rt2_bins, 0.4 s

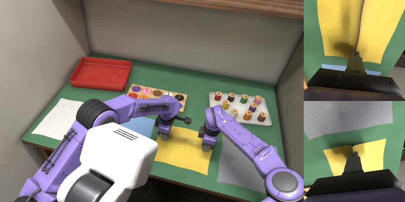R 584 -142 840, 0 0 -100, -100 -7 0, 2. L 571 43 839, 0 0 -100, -100 -7 0, 2. Base. Camera -35 -113 1699, 66 24 -71, 36 -93 2

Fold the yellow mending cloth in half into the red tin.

0 128 128 166 128 128 128 242 128 128 166 128 128 128 255 128 128 128
